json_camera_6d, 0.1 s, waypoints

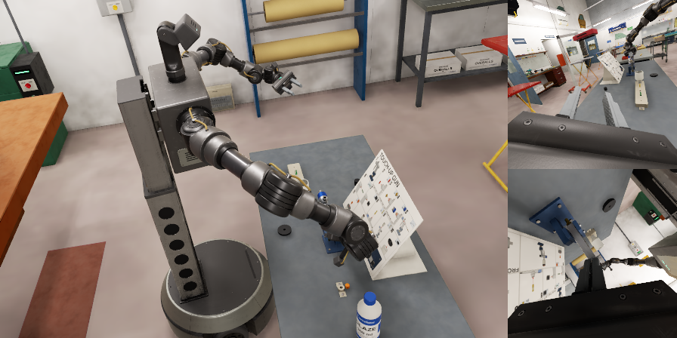R 262 182 1496, -21 -16 96, -96 -15 -24, 2. L 192 -367 2086, 51 47 -72, -69 72 -2, 41. Base. Camera 1967, -12 -79 -61
{"right": {"position": [0.262, 0.182, 1.496], "rotation": [-0.184, 0.975, 0.124, -0.960, -0.151, -0.236], "gripper": 0.002}, "left": {"position": [0.192, -0.367, 2.086], "rotation": [-0.513, -0.507, -0.693, -0.691, 0.722, -0.018], "gripper": 0.041}, "base": [0.000, 0.000, 0.000]}

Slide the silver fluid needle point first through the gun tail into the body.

{"right": {"position": [0.260, 0.175, 1.506], "rotation": [-0.181, 0.976, 0.124, -0.959, -0.147, -0.242], "gripper": 0.000}, "left": {"position": [0.191, -0.368, 2.087], "rotation": [-0.508, -0.511, -0.693, -0.696, 0.718, -0.019], "gripper": 0.041}, "base": [0.000, 0.000, 0.000]}
